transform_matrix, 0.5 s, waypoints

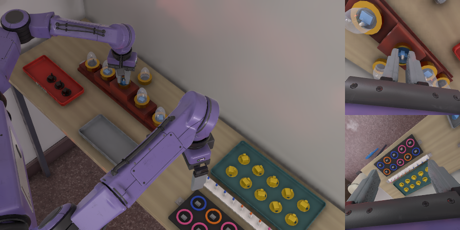R 520 -212 415, 0 0 -100, 0 100 0, 94. L 515 362 115, 0 0 -100, -87 49 0, 18. Base. Camera 260 -685 1323, 24 55 -80, 94 -35 5
right matrix: -1.000 0.001 0.001 0.520 0.001 1.000 0.000 -0.212 -0.001 0.000 -1.000 0.415; gripper: 0.094
left matrix: -0.488 -0.873 0.002 0.515 -0.873 0.488 -0.002 0.362 0.001 -0.003 -1.000 0.115; gripper: 0.018
base: 0.000 0.000 0.000

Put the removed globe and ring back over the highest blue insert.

right matrix: -1.000 0.002 0.002 0.520 0.002 1.000 -0.001 -0.212 -0.002 -0.001 -1.000 0.415
left matrix: -0.502 -0.865 0.005 0.528 -0.865 0.502 0.002 0.368 -0.004 -0.003 -1.000 0.155
